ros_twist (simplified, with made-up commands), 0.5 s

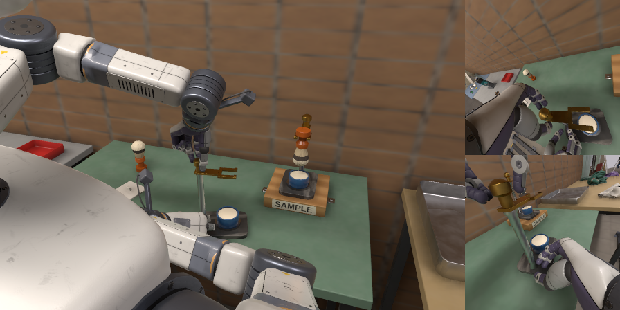R 525 159 31, 65 32 -69, 46 -89 1, 14, tips 15 32 125, 24 61 125, 6 62 125, -10 40 66, -21 39 59. L 558 161 196, 1 -1 -100, -59 -81 0, 33, tips 14 -23 124, 24 -70 126, 6 -70 125, -10 -40 66, -22 -39 59. Base. Camera -16 -255 584, 77 44 -47, 49 -87 -1

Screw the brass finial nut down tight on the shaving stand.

right_twist: {linear: {x: 0.000, y: 0.000, z: 0.000}, angular: {x: 0.00, y: 0.00, z: 0.00}}
right_gripper: {position: 0.019}
right_thumb: {thumb_x: 0.000, thumb_y: 0.000, thumb_z: 0.000}
right_index: {index_x: 0.000, index_y: 0.000, index_z: 0.000}
right_middle: {middle_x: 0.000, middle_y: 0.000, middle_z: 0.000}
right_ring: {ring_x: 0.000, ring_y: 0.000, ring_z: 0.000}
right_little: {little_x: 0.000, little_y: 0.000, little_z: 0.000}
left_twist: {linear: {x: 0.001, y: 0.000, z: 0.000}, angular: {x: 0.01, y: 0.00, z: 1.67}}
left_gripper: {position: 0.033}
left_thumb: {thumb_x: 0.000, thumb_y: 0.000, thumb_z: 0.000}
left_index: {index_x: 0.000, index_y: 0.000, index_z: 0.000}
left_middle: {middle_x: 0.000, middle_y: 0.000, middle_z: 0.000}
left_ring: {ring_x: 0.000, ring_y: 0.000, ring_z: 0.000}
left_little: {little_x: 0.000, little_y: 0.000, little_z: 0.000}
cmd_vel: {linear: {x: 0.000, y: 0.000}, angular: {z: 0.000}}
